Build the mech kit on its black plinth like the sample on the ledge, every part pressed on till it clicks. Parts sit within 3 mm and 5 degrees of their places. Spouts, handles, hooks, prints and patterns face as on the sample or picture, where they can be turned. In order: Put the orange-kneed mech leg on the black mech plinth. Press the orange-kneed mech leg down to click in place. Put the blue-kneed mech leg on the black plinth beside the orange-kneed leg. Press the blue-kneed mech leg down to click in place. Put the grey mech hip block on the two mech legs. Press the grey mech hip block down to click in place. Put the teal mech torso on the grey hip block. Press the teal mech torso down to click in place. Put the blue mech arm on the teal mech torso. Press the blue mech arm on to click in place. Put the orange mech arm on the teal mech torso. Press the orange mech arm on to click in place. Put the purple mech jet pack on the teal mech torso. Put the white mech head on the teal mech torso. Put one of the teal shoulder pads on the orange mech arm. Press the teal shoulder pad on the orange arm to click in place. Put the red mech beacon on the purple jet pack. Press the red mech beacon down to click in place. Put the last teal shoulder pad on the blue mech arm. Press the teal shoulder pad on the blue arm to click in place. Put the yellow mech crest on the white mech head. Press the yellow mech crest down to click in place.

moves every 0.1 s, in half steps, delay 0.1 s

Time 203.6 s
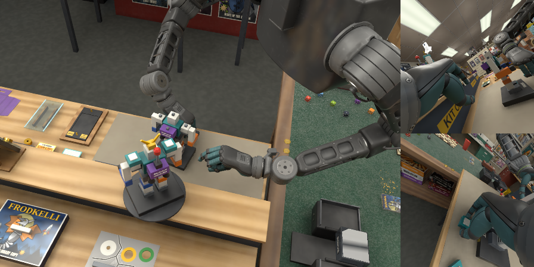C549 R498742462502600499590498457019t515522624i515569626m506543574r490541566e493664550 L516712405424564511563577490021t514479625i515428626m506457575r490460566e650674416

Ri500495500
Rt500504500i500495500
Ri500495499
Rt500510498i501489497m500500497r500500498
Rt501516495i502484494r500500497
Rt501517495m500500497
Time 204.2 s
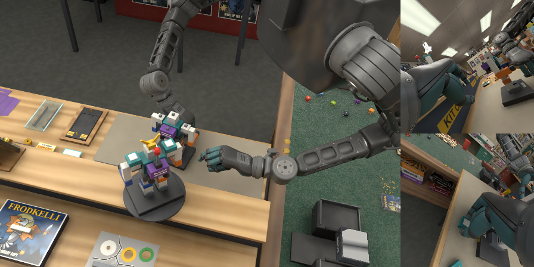C549 R498742462502600499590498457014t515525625i515565626m506543574r490541566e493664550 L516712405424564511563577490021t514479625i515428626m506457575r490460566e650674416

Rt502519495i503483495m500500497r500500497
Ri503483495m500500497r500500497
Rm500500497
Rm500500497r500500497
hold
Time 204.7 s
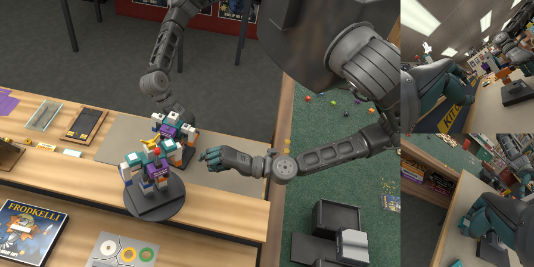C549 R498742462502600499590498457013t515526624i516565626m506544569r490541561e493664550 L516712405424564511563577490021t514479625i516428626m506457575r490460566e650674416

R500498500t501517495m500500497r500501497
R500488500
R500472500m500500497r500501498
R500448496500496500500
R501426491500490500500
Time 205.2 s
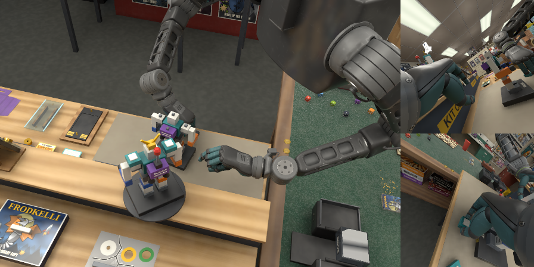C549 R498739462501600499590498457013t515526624i516565626m506544564r490542557e493663551 L516712405424564511563577490021t514479625i515428626m506457575r490460566e650674416

R502406485502476501500t502517495m500501499r500501499
R501394479502464501500
R502390473501458498500
R504390472501456498500
R504392472501454498500
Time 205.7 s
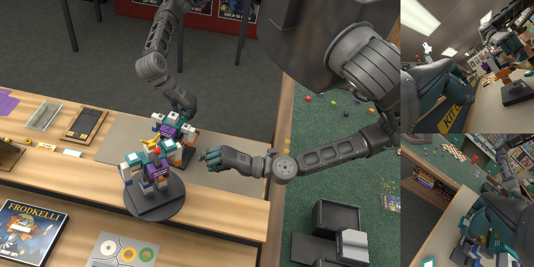C549 R498715458501600500598499479013t515526624i516565626m506545563r490543556e486659546 L516712405424564511563577490021t514479625i516428626m506457575r490460566e650674416

R503396469500452500500
R502406466500450500500e450478417
R503416464502446501500e445460414
R503430464502444501500e447446411
R504446463500444500500e453440412
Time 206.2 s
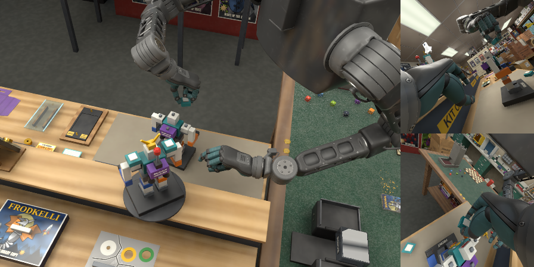C549 R499689450501600500597499524013t515526624i516565626m506545563r490543556e474654527 L516712405424564511563577490021t514479625i516428626m506457575r490460566e650674416

R504466463501442498500e459432414
R503484462503442499500e467430416
R503506462500442500500e478432418
R504526463500444500500e486436421
R503542469499448502500e494444426
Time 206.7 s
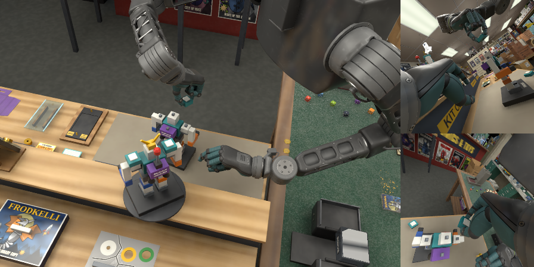C549 R500682440501600501572499569013t515526624i516565626m506545563r490543556e464637505 L516712405424564511563577490021t514479625i515428626m506457575r490460566e650674416

R501552475499454502500e500460439
R500550486500464500500e503470453
R500540493500474500500e503480469
R499522497e502484482
Re500496496
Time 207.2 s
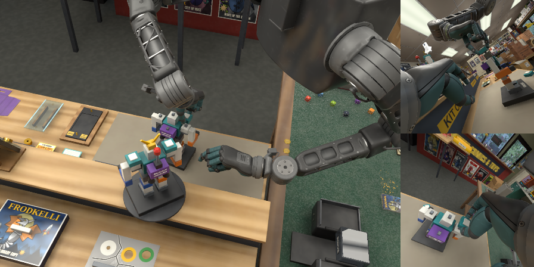C549 R500693435500600502542498591013t515526624i516565626m506545563r490543556e464627490 L516712405424564511563577490021t514479625i515428626m506457575r490460566e650674416

R500500500
hold
hold
R501502498502502501500e501490491
R502504497502502504500e501486487
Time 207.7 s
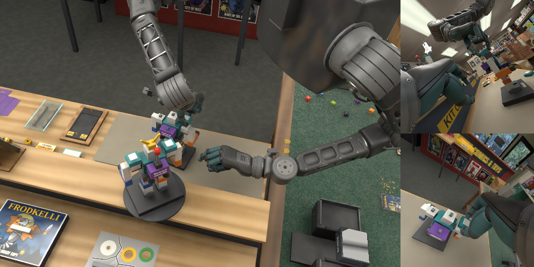C549 R500695434500600502541499591013t515526624i516565626m506545563r490543556e464626489 L516712405424564511563577490021t514479625i515428626m506457575r490460566e650674415

R502508497502502504500e501486487
R502514501e501490491
R499510502t503517495e500494496
R500506500e500498500
hold
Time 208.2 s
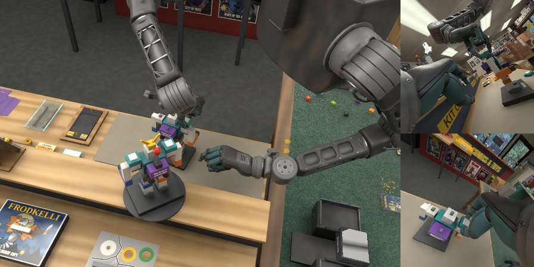C549 R500697434498600503542498591013t516526624i516565626m506545563r490543556e464623487 L516712405424564511563577490021t514479625i515428626m506457575r490460566e650675415

hold
hold
R500502500501496498500
R500504500501494498500
R500506500
R500506500
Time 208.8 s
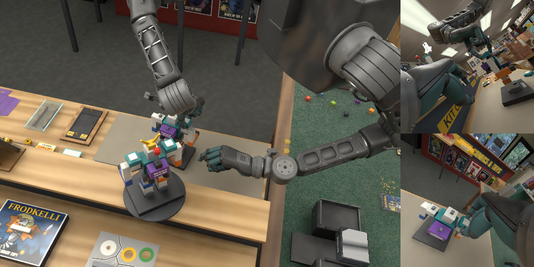C549 R500698434499600503540497592013t516526624i516565626m506545563r490543556e465624486 L516712405424564511563577490021t514479625i515428626m506457575r490460566e650674416

R500506500
R500508500
R500508500
R500508500
hold
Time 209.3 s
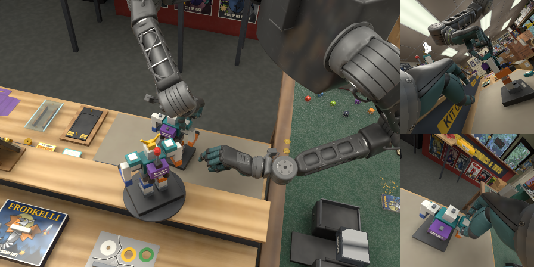C549 R500699434499600503540497592013t516526624i516565626m506545563r490543556e465625486 L516712405424564511563577490021t514479625i515428626m506457575r490460566e650674416

hold
Rt500517495
hold
Rt500513497i501486496
Rt501504499i501495499
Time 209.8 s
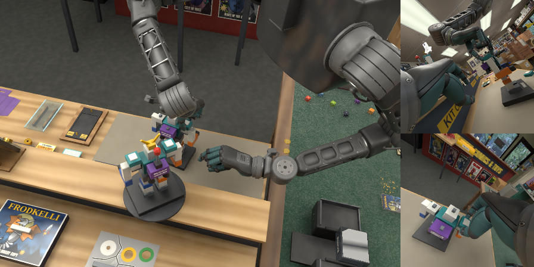C549 R500700434499600503540497592013t516526624i516565626m506545563r490543556e465625486 L516712405424564511563577490021t514479625i515428626m506457575r490460566e650674416

Rt501499500i501501500
Rt501497500i501503500
Rt500495500i500505500
Rt499492500i499510500m500499505r500498504
Rt499495500i499508500m500498507r500497506
